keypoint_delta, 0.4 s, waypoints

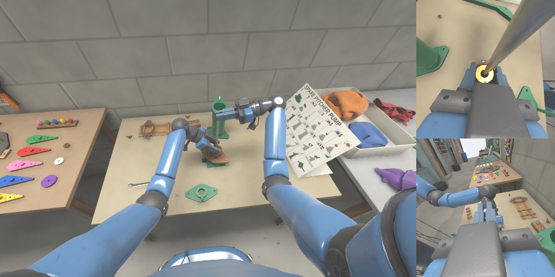R 43 459 491, -98 16 -11, -11 0 99, 7. L 43 668 491, 71 70 6, 8 0 -100, 41. Base. Camera 786, 0 78 63, 100 0 0

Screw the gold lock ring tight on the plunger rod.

R500499501500502506502502493 L500501519482501447514501475 B500500500
